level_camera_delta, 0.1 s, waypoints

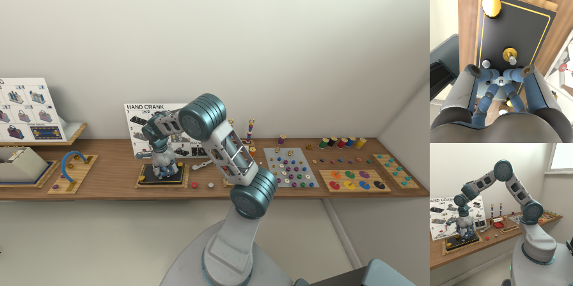R -229 691 499, 0 100 0, 52 0 86, 19, tips 0 -19 156, 19 0 157, 0 19 157, -20 0 156. Base. Head -43 45. Camera 742, 0 71 71, 100 0 0

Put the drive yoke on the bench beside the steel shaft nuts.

R500480500500500500485t500512494i479500489m500478488r519500490 B500500499 E502500
